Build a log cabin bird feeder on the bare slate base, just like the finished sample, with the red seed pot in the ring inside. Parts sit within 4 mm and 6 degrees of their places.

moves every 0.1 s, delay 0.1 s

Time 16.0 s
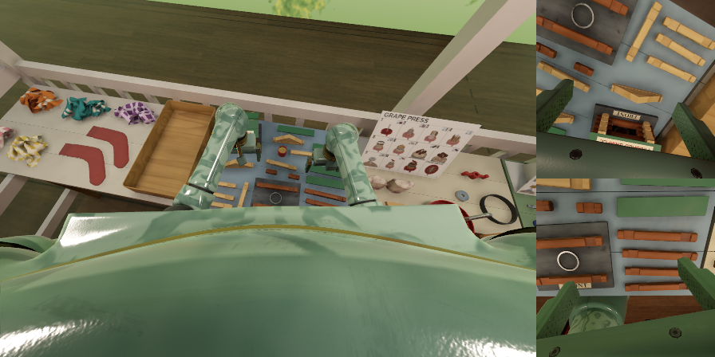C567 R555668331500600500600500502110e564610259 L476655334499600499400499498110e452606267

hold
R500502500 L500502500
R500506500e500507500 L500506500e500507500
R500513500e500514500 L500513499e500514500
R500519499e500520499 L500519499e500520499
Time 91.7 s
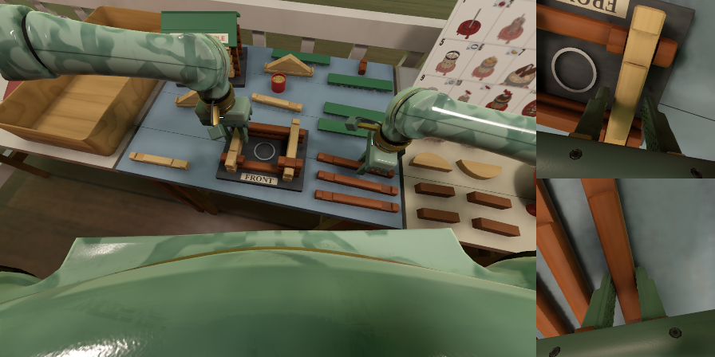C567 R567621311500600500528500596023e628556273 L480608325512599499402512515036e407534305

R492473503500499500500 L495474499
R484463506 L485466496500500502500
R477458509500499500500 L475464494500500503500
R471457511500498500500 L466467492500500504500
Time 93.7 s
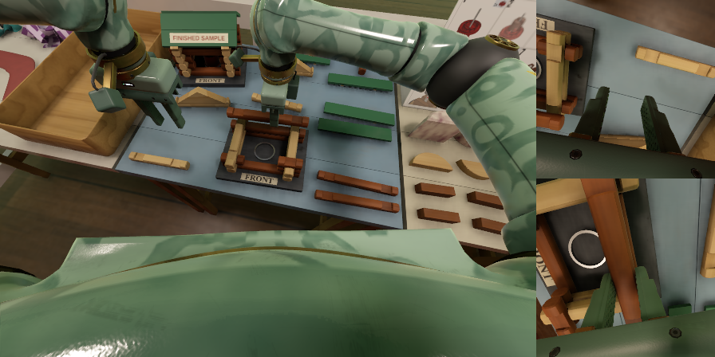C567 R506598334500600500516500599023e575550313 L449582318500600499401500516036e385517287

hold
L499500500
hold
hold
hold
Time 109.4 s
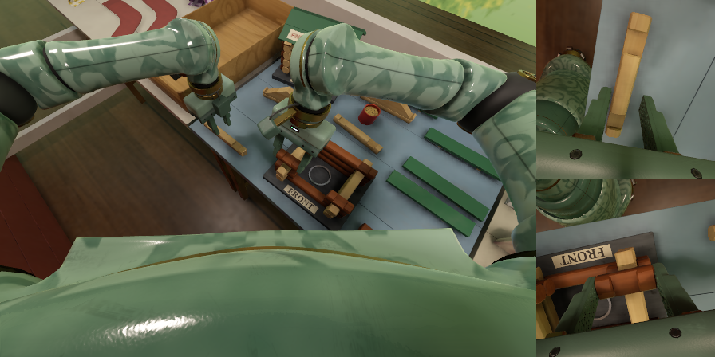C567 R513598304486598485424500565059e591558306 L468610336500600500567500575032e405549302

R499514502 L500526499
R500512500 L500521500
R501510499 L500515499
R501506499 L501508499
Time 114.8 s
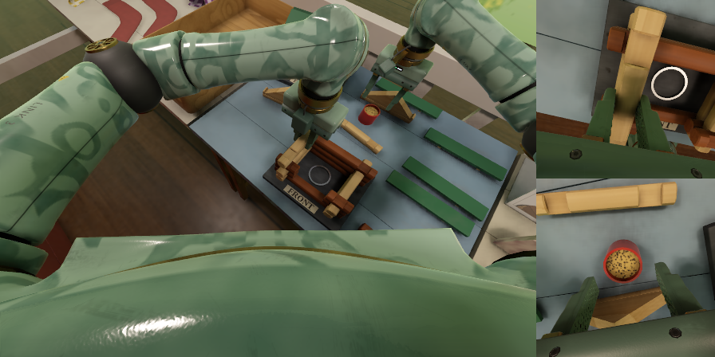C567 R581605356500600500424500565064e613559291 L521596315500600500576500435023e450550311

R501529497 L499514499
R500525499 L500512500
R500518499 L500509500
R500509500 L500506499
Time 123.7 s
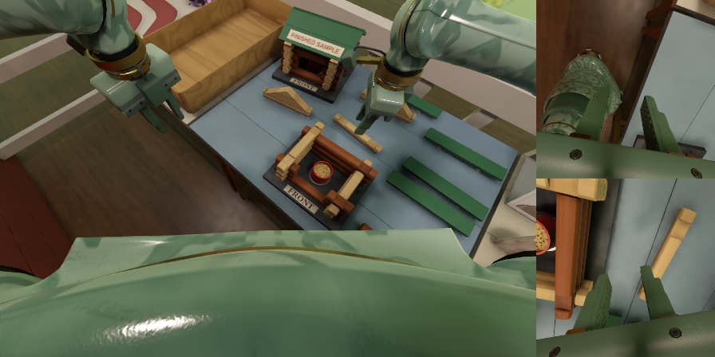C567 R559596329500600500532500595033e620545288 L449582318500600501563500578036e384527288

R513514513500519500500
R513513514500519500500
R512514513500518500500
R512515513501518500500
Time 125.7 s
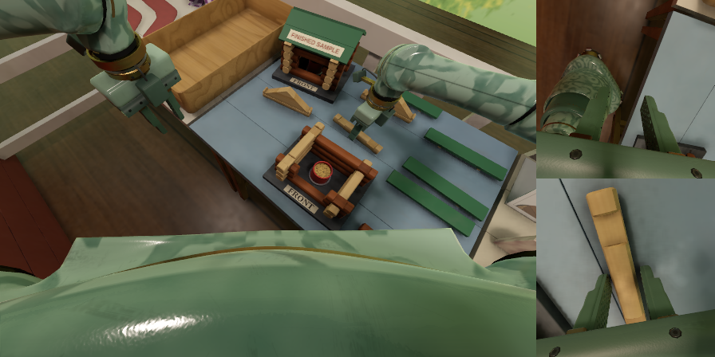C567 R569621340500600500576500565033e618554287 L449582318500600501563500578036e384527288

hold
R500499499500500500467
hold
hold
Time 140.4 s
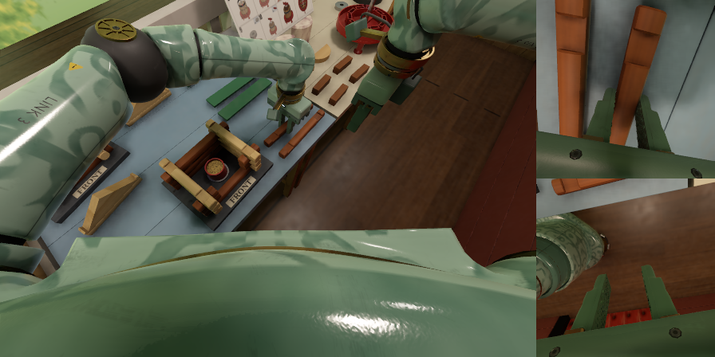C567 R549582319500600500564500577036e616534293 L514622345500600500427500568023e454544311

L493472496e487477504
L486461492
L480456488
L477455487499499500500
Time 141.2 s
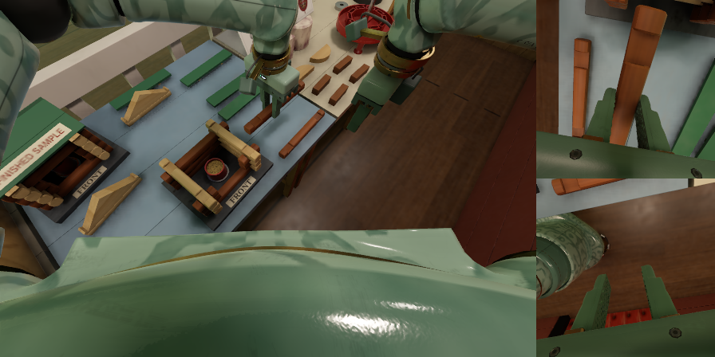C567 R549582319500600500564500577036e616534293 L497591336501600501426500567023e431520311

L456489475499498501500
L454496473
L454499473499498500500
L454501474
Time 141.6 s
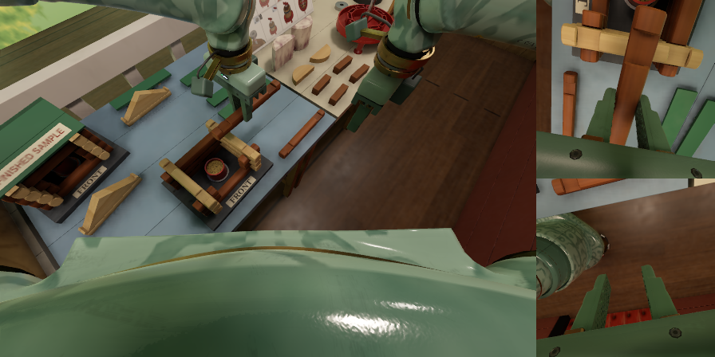C567 R549582319500600500564500577036e616534293 L481588326501600501425500566023e411516305

L454504474499499501500
L455506474500499501500
L456508474500498501500
L463510478
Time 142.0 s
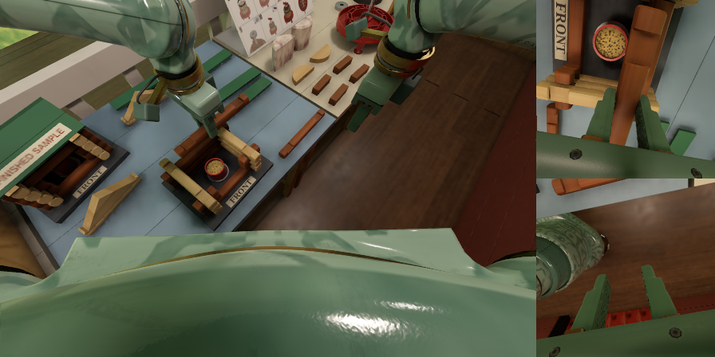C567 R549582319500600500564500577036e616534293 L462590316501600501423500564023e393517294

L472510483
L484506491
hold
hold
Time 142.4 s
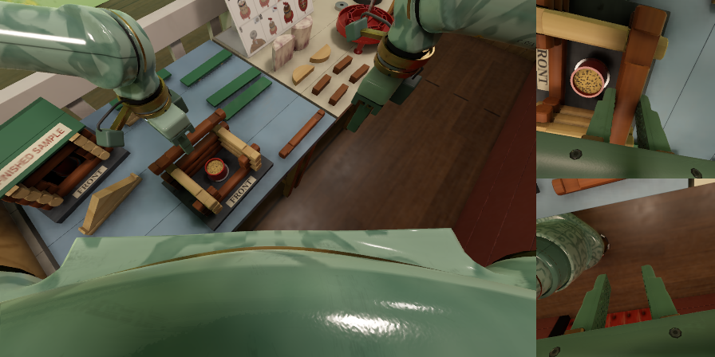C567 R549582319500600500564500577036e617534293 L452593310500600500423500564023e386520289

L500500499
L500500499500499500500
L500504500
L501508501499498499500
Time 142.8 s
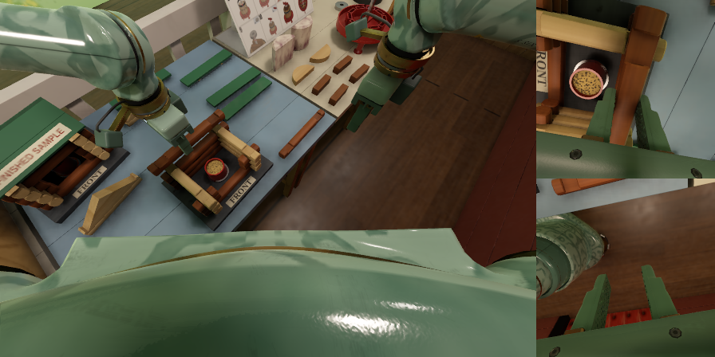C567 R549582319500600500564500577036e616533293 L452594310500600500422500563023e386520289

L501511501
L501512500
L501509499
L500505499
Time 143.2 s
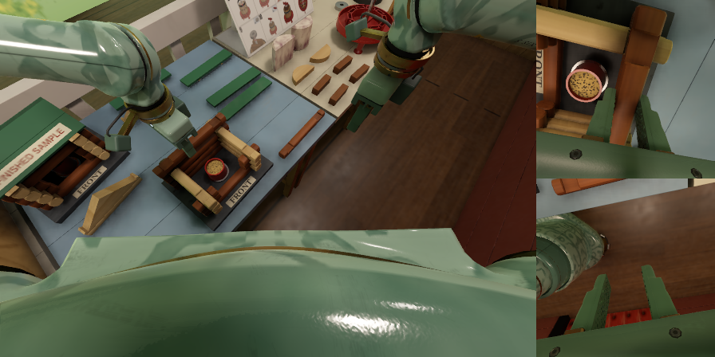C567 R549582319500600500564500577036e616533293 L453599310501600499421501562023e387523290

L500502500
hold
hold
L500500499500500501513
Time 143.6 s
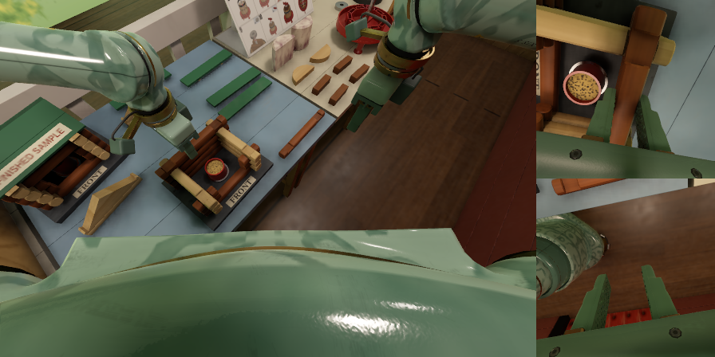C567 R549582319500600500564500577036e616533293 L453600311501600500421501562023e387523290

hold
L500500499500500500500
hold
R499500500500499500497 L500497500
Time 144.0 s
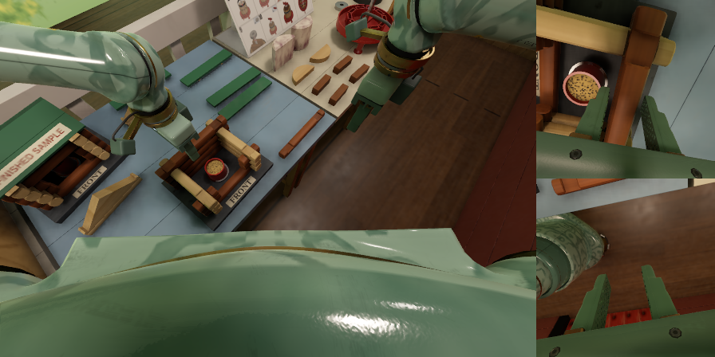C567 R549582319500600500564500577036e616533293 L453600310500600500421500562036e387523290

R498501502500495500500 L498485501
R496502505500490500500 L494473505
R494504507500485500500 L482470514
R492506509500483500500 L470476524
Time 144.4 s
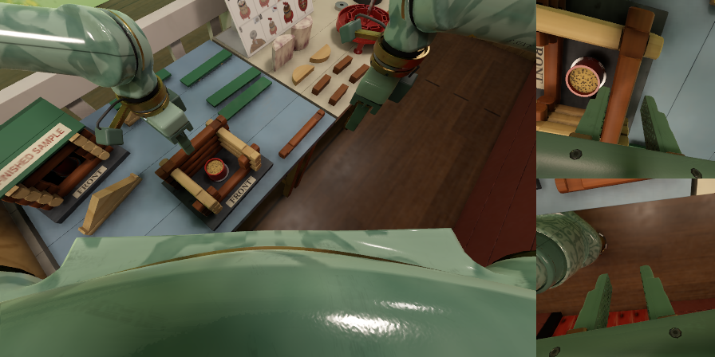C567 R548583321500600500553500585033e614535295 L449591313500600500422500562036e384519287

R491508510500482500500 L462487531
R492508510500481500500 L459496534
R493508510500481501500 L457502535
R492509510500481501500 L457506534
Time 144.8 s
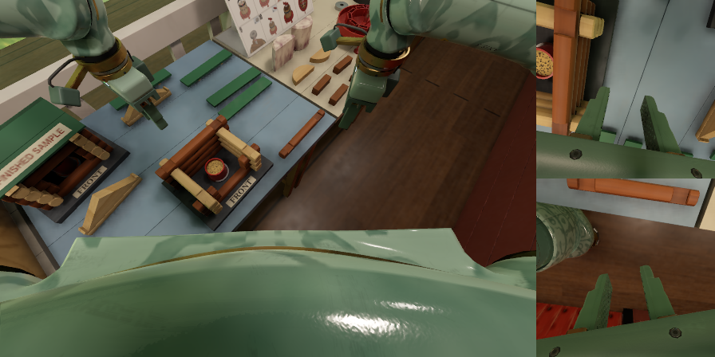C567 R544587326500600500524501597033e611539298 L430588329501600499421501562036e378521280

R492510510501481500500 L457508534501499501500
R492509509501482500500 L458510534
R493509509500482500500 L458512534
R492510509500481500500 L459514534
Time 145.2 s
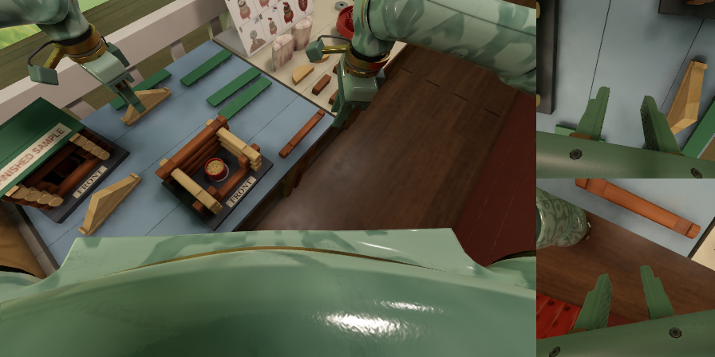C567 R541591330500600500501500600033e607544300 L415592341501600499421501561036e378525281

R492510510501481500500 L459517533
R492511510501482500500 L461518532e510509514
R492511509500482501500 L468518526
R493511509500482501500e489517503 L476516520
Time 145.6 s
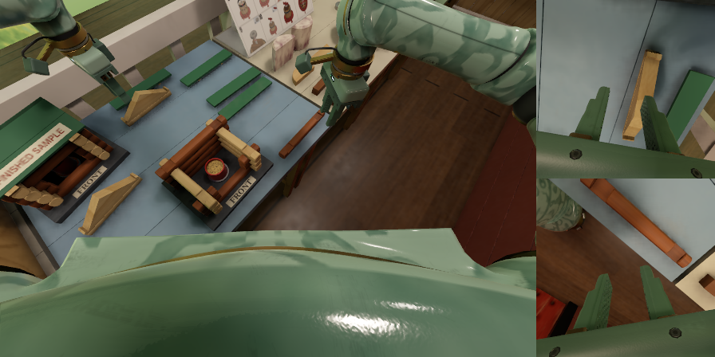C567 R537596335499600500470500595033e602550302 L397600355501600499421501561036e381530286

R493511509500481500500e488517503 L486510511
R492511510501481500500
R492511510501481500500
R492512509500482500500
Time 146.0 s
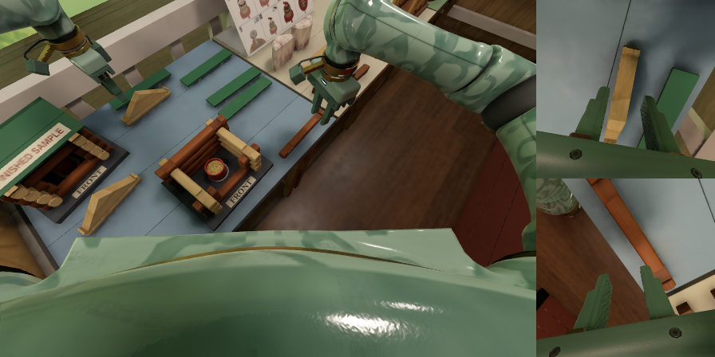C567 R534601339500600500445500583033e597556304 L395601357500600500421500561036e383531287

R492513509500482500500
R492513510501482501500
R494512508501484501500 L500500500
R495510506501488500500
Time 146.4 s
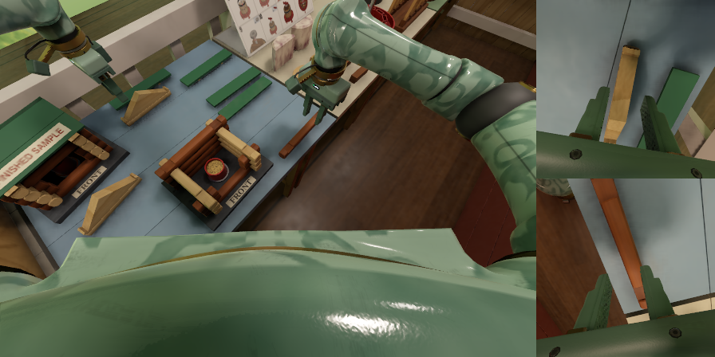C567 R531606342499600499427500569033e592562304 L395601357500600500421500561036e383531287

R497505503501494500500
R499501501500498500500
hold
hold
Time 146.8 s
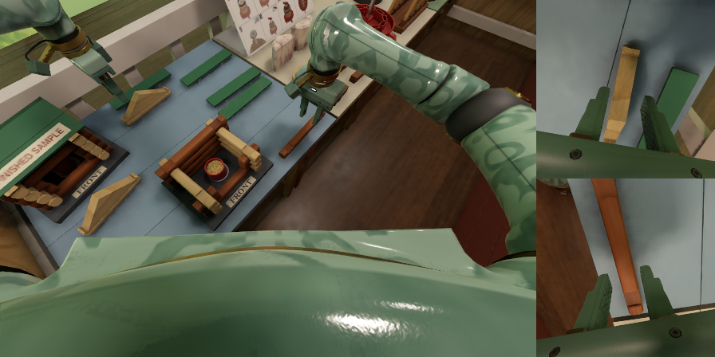C567 R531607343500600500424500565033e590563304 L395601357500600500421500561036e383531287

hold
hold
L501499500
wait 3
R501513499
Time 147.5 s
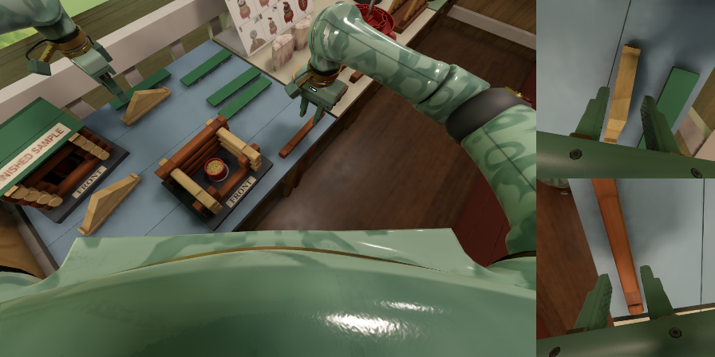C567 R531608344500600500424500565033e591563304 L395601357500600500421500561036e383531287

R502525499501500500500
R501529499
R500524500
R500516499e496513494
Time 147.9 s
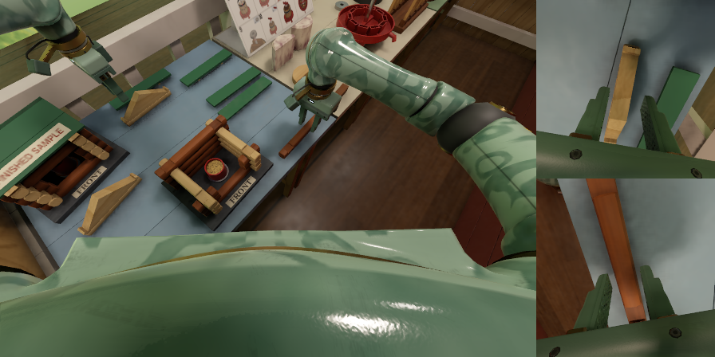C567 R531618343500600500424500565033e590569301 L395601357500600500421500561036e383531287

R500509499
hold
hold
hold
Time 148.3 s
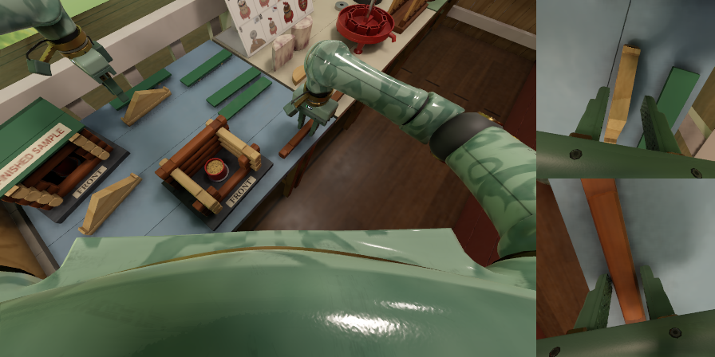C567 R531621343500600500424500565033e589572300 L395601357500600500421500561036e383531288

R500500500500500500467
hold
hold
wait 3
R497485497
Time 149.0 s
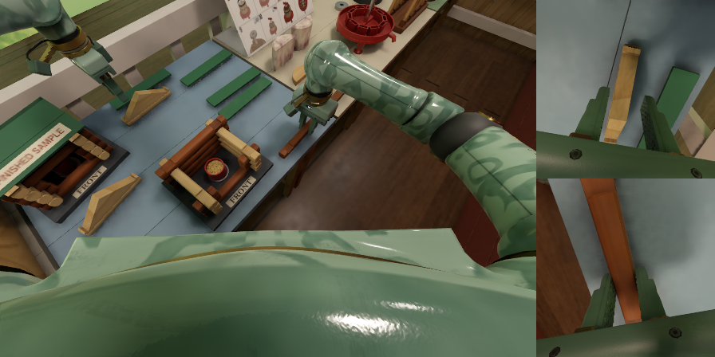C567 R531621344500600500424500565023e589572300 L395601357500600500421500561036e383531288

R493470494
R488458489
R483453484
R479450481
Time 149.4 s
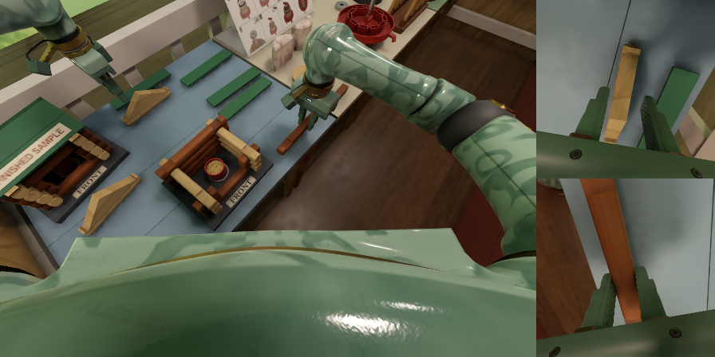C567 R527608340500600501424499565023e589562305 L395601357500600500421500561036e383531288

R477452480499499499500
R472460476
R466471471
R461483466e472485511
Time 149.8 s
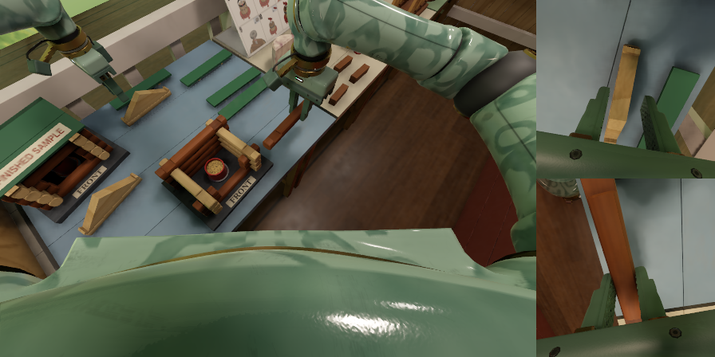C567 R516590331501600501423500564023e583548311 L395601357500600500421500561036e383531288

R458492463
R457499463500499501500
R458502463
R458505463
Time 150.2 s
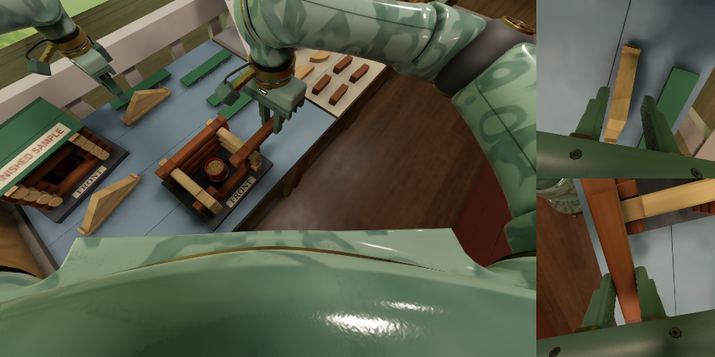C567 R496588314500600501423500564023e567545314 L395601357500600500421500561036e383531287

R459507465e458504499
R465509470500499500500e462508497
R474509477
R486507487
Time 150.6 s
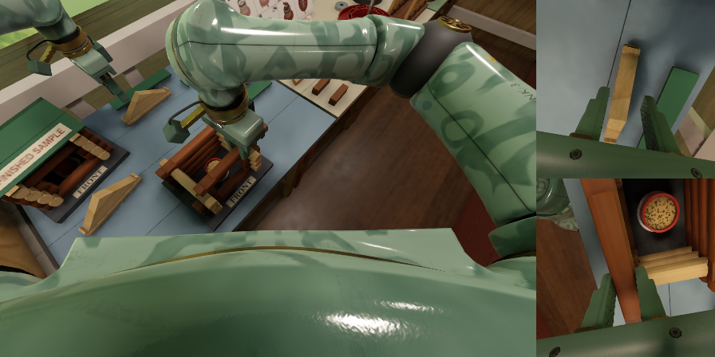C567 R482592302501600501422500563023e552546314 L395602357500600500421500561036e383532288

hold
hold
hold
R500504500499500501500 L503513503500499500500
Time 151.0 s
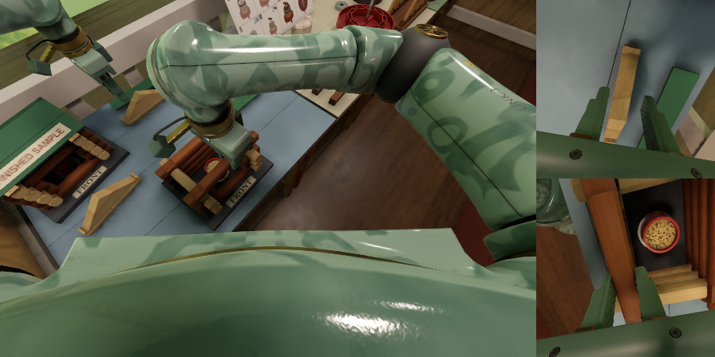C567 R480592301500600501422500563023e550547314 L395601357500600500421500561036e383531288

R500510500 L506526506
R501513500 L506531505
R501512500 L502526502
R500509499 L500517499
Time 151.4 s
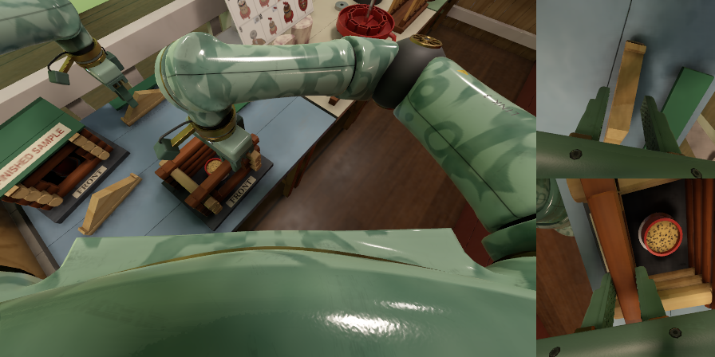C567 R480597301500600500422500563023e551551313 L397613359500600500420500561036e386537291

R500506499 L500509499
hold
hold
hold
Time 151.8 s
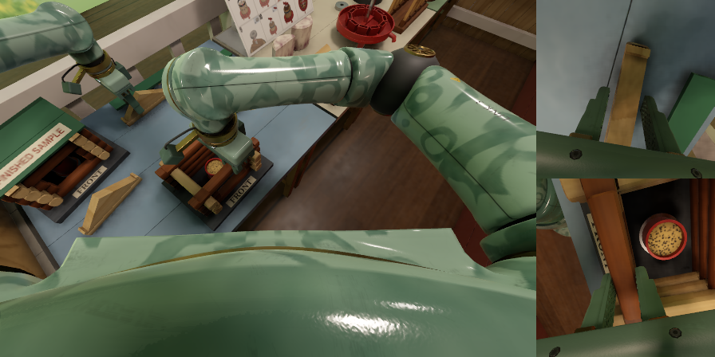C567 R480599301500600500422500563023e551553312 L397615359500600500420500561036e387539291

L500499499500500500464
hold
hold
hold
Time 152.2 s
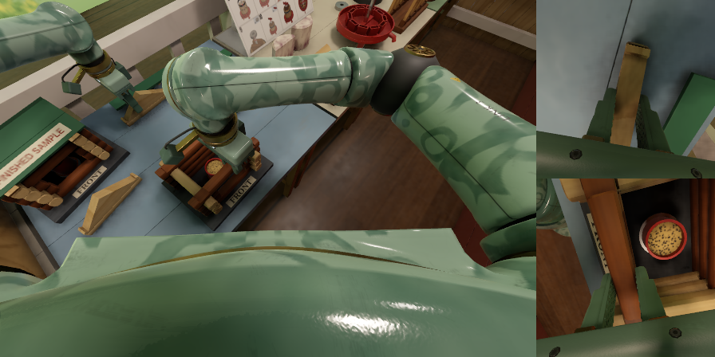C567 R480599301500600500422500563023e551553313 L397615359500600500420500561022e387539291

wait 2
R500500499501501500513
hold
R500499500500500500500
R501499500
